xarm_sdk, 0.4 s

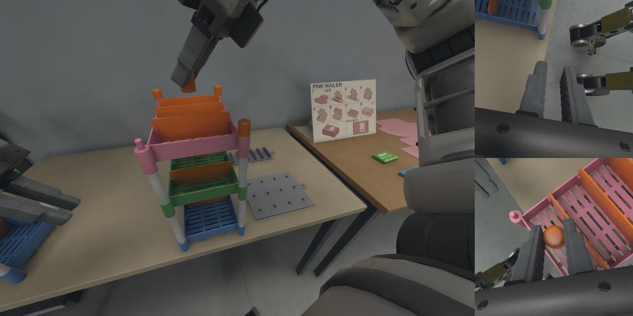R 374 -108 428, 42 48 -77, 76 -65 1, 21. L 368 110 265, -14 -56 -82, -97 25 -1, 16. Base. Head -30 37. Camera 115 -43 470, 69 -40 -61, -50 -86 0
right.set_servo_cartesian([374.1, -108.0, 428.1, 179.6, -39.6, 49.6])
right.set_gripper_position(159)
left.set_servo_cartesian([367.7, 110.2, 265.4, -179.5, -34.9, -104.8])
left.set_gripper_position(121)
base.move(0.0, 0.0, 0.0)
head.move(-30.2, 37.3)

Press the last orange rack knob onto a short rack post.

right.set_servo_cartesian([349.5, -57.4, 399.6, 179.8, -39.8, 49.6])
right.set_gripper_position(0)
left.set_servo_cartesian([367.6, 109.9, 265.5, -179.4, -34.9, -104.8])
base.move(0.0, -0.1, 0.0)
